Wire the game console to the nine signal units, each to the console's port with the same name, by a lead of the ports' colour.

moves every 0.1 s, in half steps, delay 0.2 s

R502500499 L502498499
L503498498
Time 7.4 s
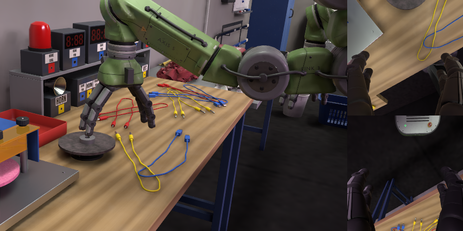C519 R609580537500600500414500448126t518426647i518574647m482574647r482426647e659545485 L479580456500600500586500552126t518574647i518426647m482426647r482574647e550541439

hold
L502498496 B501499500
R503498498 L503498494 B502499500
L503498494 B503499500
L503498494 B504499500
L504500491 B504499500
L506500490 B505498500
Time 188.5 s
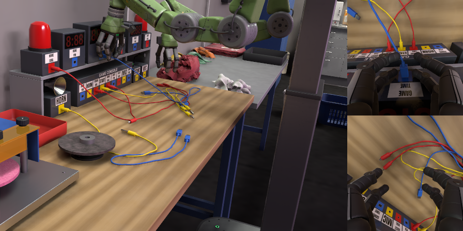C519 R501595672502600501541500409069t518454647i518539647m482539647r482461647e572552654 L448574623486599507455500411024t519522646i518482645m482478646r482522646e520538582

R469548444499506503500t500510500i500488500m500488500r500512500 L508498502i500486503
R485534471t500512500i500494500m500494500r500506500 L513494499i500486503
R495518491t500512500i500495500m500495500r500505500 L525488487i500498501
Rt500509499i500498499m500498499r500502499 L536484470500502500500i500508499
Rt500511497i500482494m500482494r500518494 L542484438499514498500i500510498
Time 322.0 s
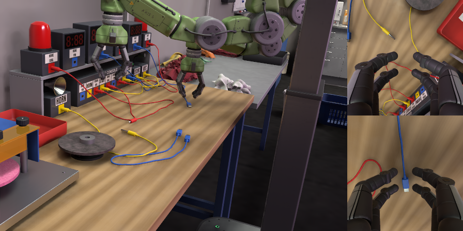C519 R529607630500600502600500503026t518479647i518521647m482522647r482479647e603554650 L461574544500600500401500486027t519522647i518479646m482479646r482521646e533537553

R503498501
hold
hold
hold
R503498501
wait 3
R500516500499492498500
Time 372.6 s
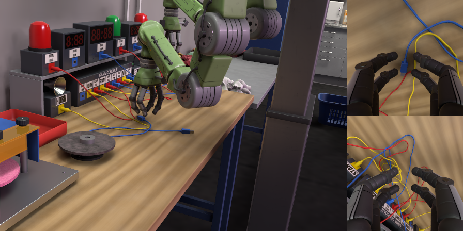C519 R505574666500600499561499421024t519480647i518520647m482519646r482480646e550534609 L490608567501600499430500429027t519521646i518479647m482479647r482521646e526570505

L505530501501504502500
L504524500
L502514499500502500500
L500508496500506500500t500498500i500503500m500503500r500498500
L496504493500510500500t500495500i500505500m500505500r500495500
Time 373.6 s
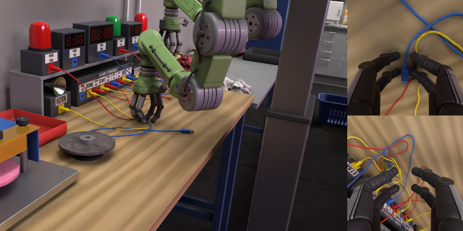C519 R505573666500600499561499421024t519480647i518520647m482519646r482480646e550534609 L490615567501600499422500437014t519515646i518485647m482484646r482516646e527571503

Lt500490495i500517493m500518493r500483493
Lt500483492i500525487m500527487r500474487
Lt500483492i500523487m500529486r500471486
Lr500472486
hold
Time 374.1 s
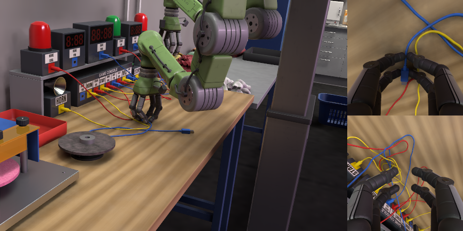C519 R505574666500600499561499421024t519480647i518520647m482519646r482480646e550534609 L490615567500600500422500437000t519508644i518493644m482487645r482513645e527571503

L502510496
Li500522487
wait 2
L501490497499500498500
L496468500499498498500
L479438512500490500500m500528486
L462422522500480500500r500471486
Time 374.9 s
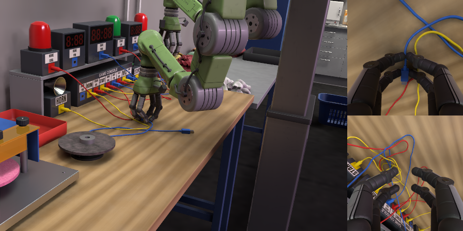C519 R505574666500600499561499421024t519480647i518520647m482519646r482480646e550534609 L489613567501600499423500437000t519508645i518493644m482487646r482513645e527571504

L443430534500472500500
L428446543501466502500i500521488m500529485
L417466549501464502500t499486492r500471485
L413486549501466502500
L412506548502466503500i500521488
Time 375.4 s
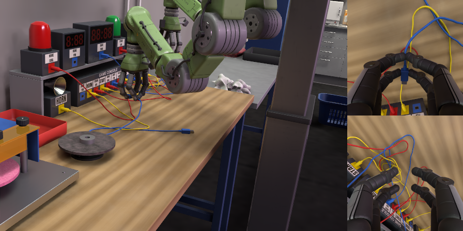C519 R505573666500600499561499421024t519480647i518520647m482519646r482480646e550534609 L473597578501600500442500419000t519507644i518495644m482487646r482513646e514562519

L415520545502468503500
L421534540502474503500
L431544532504482502500
L451540520504490502500
L474528511
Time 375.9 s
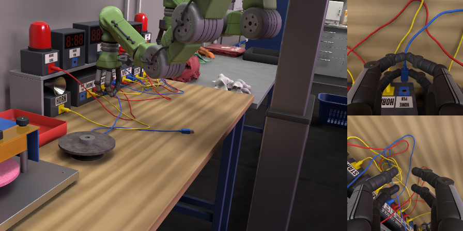C519 R505574666500600499561499421024t519480647i518520647m482519646r482480646e551534609 L449605591500600500465500406000t519507644i518495643m482487646r482513646e500556532

L490516503
hold
Le504492495
L502500496501500502500
hold
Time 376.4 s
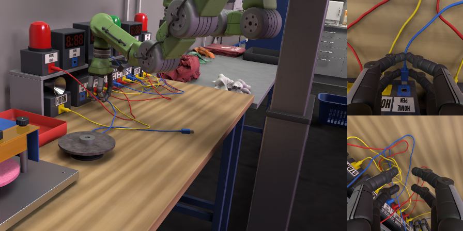C519 R505574666500600499561499421024t519480647i518520647m482519646r482480646e551534609 L447608592499600501466500406000t519507644i518495643m482487646r482513646e498555534

hold
hold
L488498503
L475498505501502502500
L476498507
L486500504
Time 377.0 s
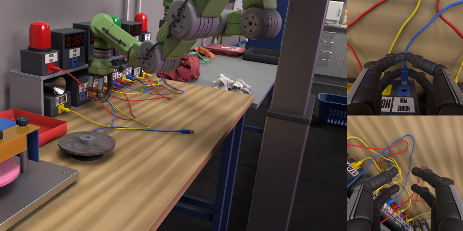C519 R505573666500600499561499421024t519480647i518520647m482519646r482480646e551534609 L444608593498600501465500406000t519507644i518495643m482487646r482513646e496553535

L489498502
L493498500
L493498500500500504500
L495498499502500508500
L496498500
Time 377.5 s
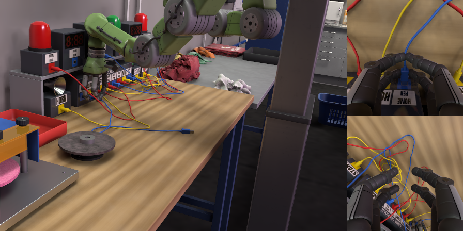C519 R505574666500600499561499421024t519480647i518520647m482519646r482480646e551534609 L441608594497600501465500406000t519507644i518495643m482487646r482513646e494551536

hold
hold
hold
hold
hold
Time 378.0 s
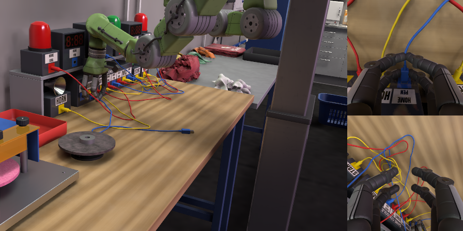C519 R505574666500600499561499421024t519480647i518520647m482519646r482480646e551534609 L440608594495600502465500406000t519507644i518495643m482487646r482513646e495552536

L491496501t500483490i500525485m500533481r500467481
L486496504t500479487i500529480m500538476r500462476
L486498504i500530479m500539475r500461475
L483496503t500478486
L477494504t500478487
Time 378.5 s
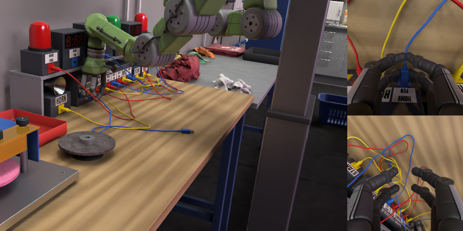C519 R505573666500600499561499421024t519480647i518520647m482519646r482480646e551534609 L439608594496600502465500406000t519506644i518496643m482487646r482513646e494551536

L474492506i500530479
hold
hold
hold
L495496499
L505498497
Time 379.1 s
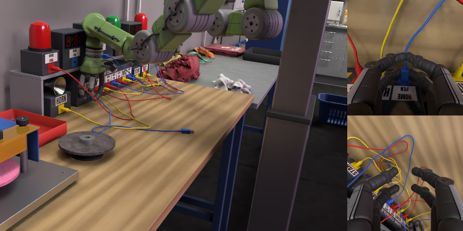C519 R505573666500600499561500421024t519480647i518520647m482519646r482480646e550534609 L438608595496600501465500406000t519506644i518495643m482488646r482513646e492549537

L507498496
Lt500479487i500530480m500538476
L502498496t500487492i500521488m500529484r500470484
L501498497t500502500i500500499m500509496r500491496
L503496498t500513502i500485503m500493500r500507500
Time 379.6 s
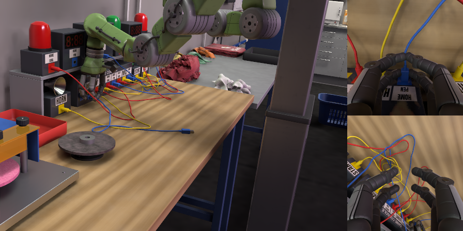C519 R504574666500600499561499421024t519480647i518520647m482519646r482480646e550534609 L438608595495600502465500406000t519506644i518495643m482487646r482513646e494551536

L505494497t500515503i500482504m500491501r500509501
L505498497t500513502i500481503m500491500r500509500
L502502496t500505501i500492502m500494501r500506501
L501502497i500498500m500498500r500502500
Lr500499500
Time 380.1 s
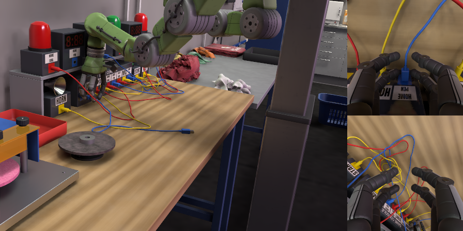C519 R505574666500600499561499421024t519480647i518520647m482519646r482480646e551534609 L439608595495600502465500406027t519522647i518478647m482479646r482521646e494551536

L499498498m500501500
L499498498i500501500
L501496497
L506490494
L519478489
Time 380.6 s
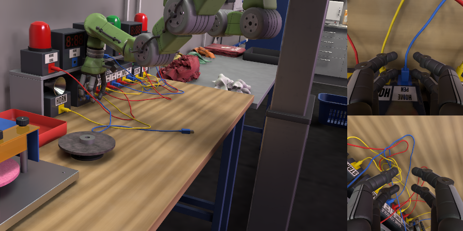C519 R505574666500600499561499421024t519480647i518520647m482519646r482480646e551534609 L439608595495600502465500406027t519522647i518479647m482479646r482521647e494551536

L535466484500502500500
L555458472500518500500
L571454463500538500500
L574462461497558499500
L570472461496574498500
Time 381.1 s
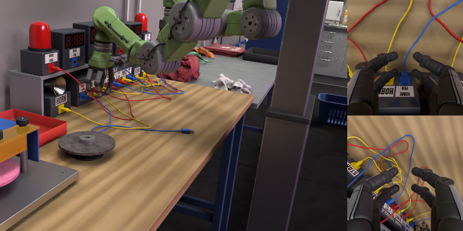C519 R505574666500600499561499421024t519480647i518520647m482519646r482480646e551534609 L450599589495600503453500412027t519522647i518479647m482479646r482521647e502557530

L568480462496580498500
L568484462496580498500
L569486459496580498500
L571490458496582498500
L571494458496582498500
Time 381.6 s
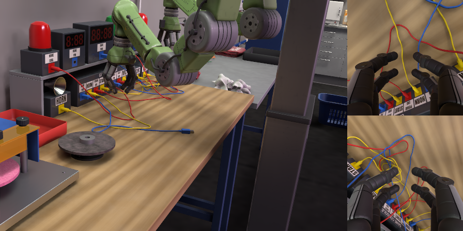C519 R505574666500600499561499421024t519480647i518520647m482519646r482480646e551534609 L468594579498600504407499464027t519522647i518479647m482479646r482521647e513561520

L571496458496582498500
L571498458497580499500
L571500458497580499500
L569504459496580500500
L569508459497580502500
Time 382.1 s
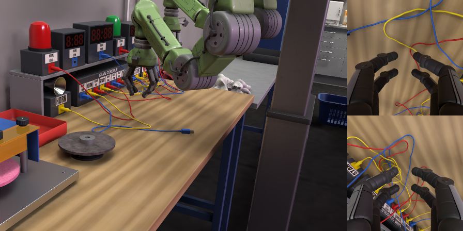C519 R505574666500600499561499421024t519480647i518520647m482519646r482480646e550534609 L489593567500600502411499545027t519522647i518479647m482479646r482521647e525558506

L569512459498578501500
L568514458497578499500
L566520459497580499500
L565526461498578501500
L562536463500566500500
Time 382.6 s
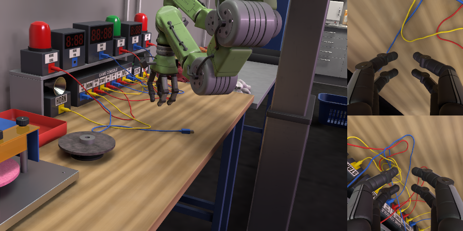C519 R505574666500600499561499421024t519480647i518520647m482519646r482480646e550534609 L507597556499600500466500594027t519522647i518479647m482479646r482521647e534557489

L554544466500552500500
L537546476500530500500
L521538488
L509522495
hold
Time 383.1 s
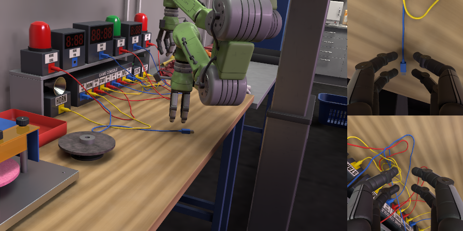C519 R505573666500600499561499421024t519480647i518520647m482519646r482480646e550534609 L517607549498600500498500600027t519522647i518479647m482479646r482521647e537559476

hold
hold
L502516496500496500500
L504530495500492500500t500497500i500503500m500502500r500497500
L504530495500492500500t500494500i500505500m500504500r500495500
L502524496i500505500m500504500r500495500
